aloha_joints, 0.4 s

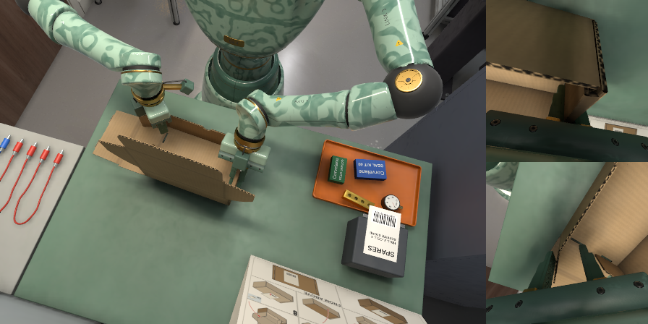R joints 76 31 -83 110 103 -111 159, 437 -100 838, 3 0 -100, 71 70 2, 40. L joints 100 30 -124 113 59 -73 125, 513 136 811, 52 -1 -85, 0 100 -1, 9. Torso joints 280. Base. Camera 741 188 1591, -34 -6 -94, -33 94 6
[1.751, 0.528, -2.170, 1.975, 1.037, -1.266, 2.188, 0.08, 1.326, 0.537, -1.447, 1.918, 1.806, -1.942, 2.774, 0.37, 0.280, 0.000, 0.000, 0.000]

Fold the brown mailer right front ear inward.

[1.738, 0.527, -2.173, 1.963, 1.025, -1.253, 2.185, 0.04, 1.307, 0.653, -1.448, 2.035, 1.790, -1.926, 2.769, 0.18, 0.279, 0.000, 0.000, 0.000]
